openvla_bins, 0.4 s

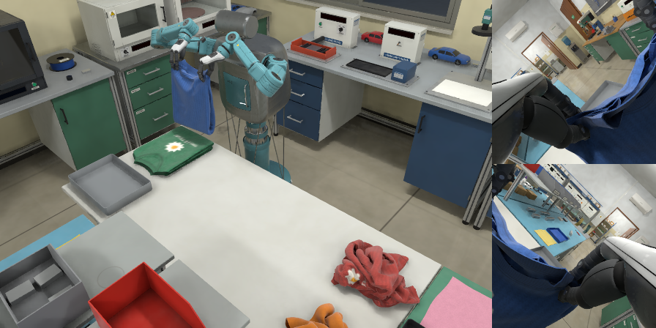R -343 -480 2023, -13 94 32, -47 23 -85, 2, tips 16 35 126, 22 52 126, 6 53 126. L -199 -400 1907, -26 87 43, 82 -4 58, 3, tips 16 -33 125, 22 -51 126, 5 -51 125. Base. Camera 1204, -4 -80 -60

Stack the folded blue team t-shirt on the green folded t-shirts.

129 144 143 137 130 124 0 128 128 128 128 128 128 128 128 128 129 144 143 134 133 120 0 128 128 128 128 128 128 128 128 128 128 128 128
